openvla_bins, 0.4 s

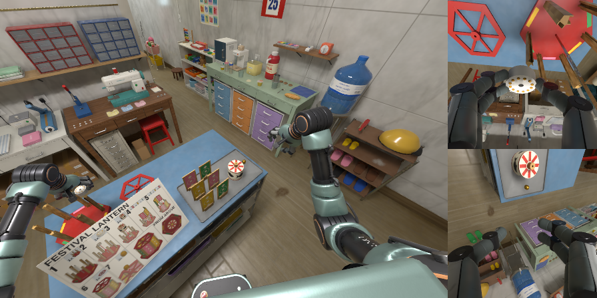R 229 -22 655, -7 24 97, -60 -78 15, 45, tips 0 -32 145, 12 30 146, -12 30 146. L -621 177 666, -27 42 87, -72 51 -47, 36, tips 0 26 145, 12 -27 146, -12 -27 147. Base. Camera 853, 0 -69 -73

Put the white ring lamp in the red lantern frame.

128 128 128 128 128 128 92 128 128 128 128 128 128 128 128 128 128 128 128 128 128 128 43 128 128 128 128 128 128 128 128 128 106 173 139
